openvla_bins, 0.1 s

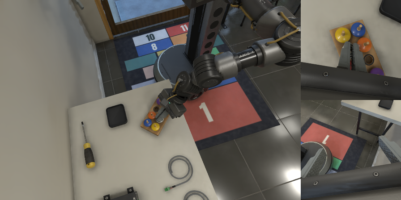R -275 -464 816, 57 79 23, -66 60 -45, 110. L 37 72 721, -46 63 63, -47 -77 43, 5. Camera 733, -9 -44 -89

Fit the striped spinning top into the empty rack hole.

128 128 128 128 128 128 255 128 128 128 128 128 128 10
